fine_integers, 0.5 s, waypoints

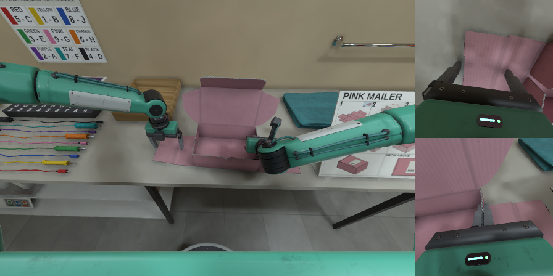R 554 -197 56, 84 -8 -53, -9 -100 0, 2. L 546 164 19, 0 -4 -100, -10 -99 4, 104. Base. Head 0 47. Camera 132 1 510, 68 0 -73, 0 -100 0
55364,-19720,5629,27055,-1222,14991,218,54619,16411,1866,30956,-1572,88,10431,0,0,0,-3,8195

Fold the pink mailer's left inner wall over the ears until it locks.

55459,-19814,4573,27162,-1198,14763,0,54706,16359,1377,30955,-1571,69,10431,0,-4,-2,-1,8195
